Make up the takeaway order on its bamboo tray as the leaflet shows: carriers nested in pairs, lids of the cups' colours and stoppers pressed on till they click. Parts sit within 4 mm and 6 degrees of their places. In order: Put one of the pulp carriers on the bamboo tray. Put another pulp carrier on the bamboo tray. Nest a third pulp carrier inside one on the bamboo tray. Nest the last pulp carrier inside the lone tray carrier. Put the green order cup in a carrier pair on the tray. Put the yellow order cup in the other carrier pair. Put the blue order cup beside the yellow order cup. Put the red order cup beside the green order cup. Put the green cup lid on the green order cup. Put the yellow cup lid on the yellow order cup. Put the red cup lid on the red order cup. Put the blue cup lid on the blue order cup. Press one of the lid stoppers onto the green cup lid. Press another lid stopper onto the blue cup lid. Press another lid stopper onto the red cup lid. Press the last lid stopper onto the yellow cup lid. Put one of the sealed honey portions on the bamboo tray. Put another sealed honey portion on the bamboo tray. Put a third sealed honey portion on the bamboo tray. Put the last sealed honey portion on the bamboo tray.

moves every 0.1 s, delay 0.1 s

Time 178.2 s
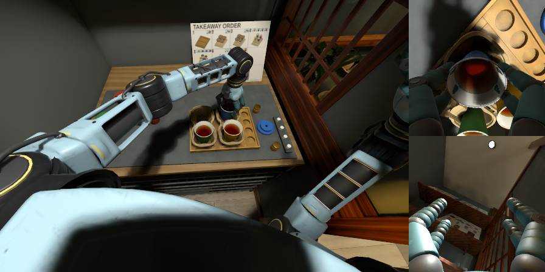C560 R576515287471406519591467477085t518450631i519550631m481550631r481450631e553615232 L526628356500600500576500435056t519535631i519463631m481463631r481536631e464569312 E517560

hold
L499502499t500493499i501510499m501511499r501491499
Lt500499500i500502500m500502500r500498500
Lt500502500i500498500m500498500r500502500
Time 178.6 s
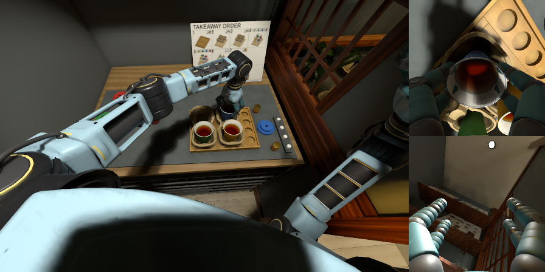C560 R576515287471406519591467477085t518450631i519550631m481550631r481450631e553615232 L526630356500600500576500435057t519536631i519463631m481462631r481536631e464569312 E517560

Lt500504500i500496500m500496500r500504500
Lt500508500i500493500m500492500r500508500
Lt500515500i500485500m500485500r500516500
Lt500512500i500489500m500489500r500512500
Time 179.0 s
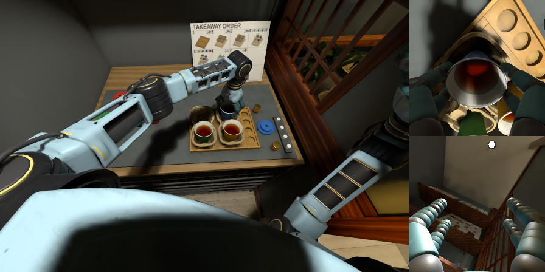C560 R576515287471406519591467477085t518450631i519550631m481550631r481450631e553615232 L526630356500600500576500435073t519544631i519455631m481455631r481544631e464569312 E517560

Lt500507500i500493500m500494500
Lr500502500
hold
hold
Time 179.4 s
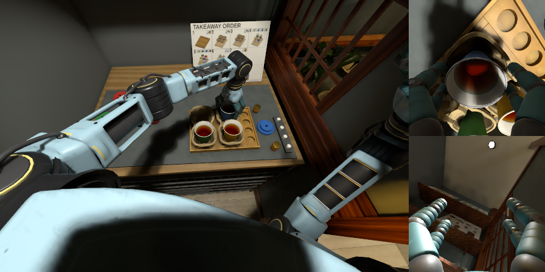C560 R576515287471406519591467477085t518450631i519550631m481550631r481450631e553615232 L526630356500600500576500435086t519551631i519449631m481449631r481551631e464569312 E517560

hold
L499491499e500493502
L498480499t500501500i500499500m500499500r500501500
L492465499
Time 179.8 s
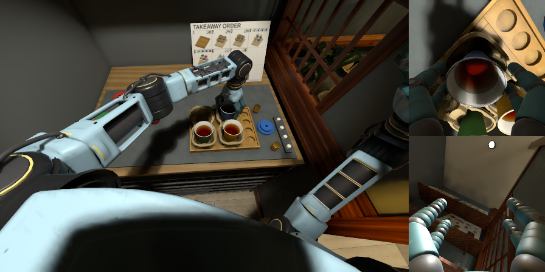C560 R576515287471406519591467477085t518450631i519550631m481550631r481450631e553615232 L526628356500600500576500435087t519552631i519449631m481449631r481551631e463568312 E517560

L481456498
L460459499
L438468499499501500500
L421481499e424501504
